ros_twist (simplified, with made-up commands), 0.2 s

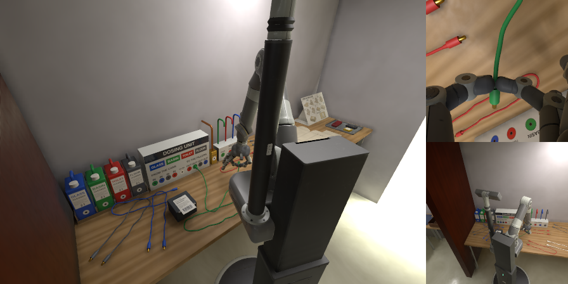R 492 -13 109, 11 2 -99, 37 93 6, 0, tips 0 -15 158, 30 96 176, 0 8 160, -30 96 176. Base. Camera -442 389 841, 85 -21 -48, -25 -97 -1

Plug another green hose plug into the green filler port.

twist: {linear: {x: 0.151, y: -0.012, z: 0.012}, angular: {x: 0.01, y: -0.01, z: 0.91}}
gripper: {position: 0.000}
thumb: {thumb_x: 0.000, thumb_y: -0.008, thumb_z: 0.007}
index: {index_x: 0.000, index_y: 0.000, index_z: 0.000}
middle: {middle_x: 0.000, middle_y: 0.011, middle_z: 0.012}
ring: {ring_x: 0.000, ring_y: 0.000, ring_z: 0.000}
cmd_vel: {linear: {x: 0.000, y: 0.000}, angular: {z: 0.00}}
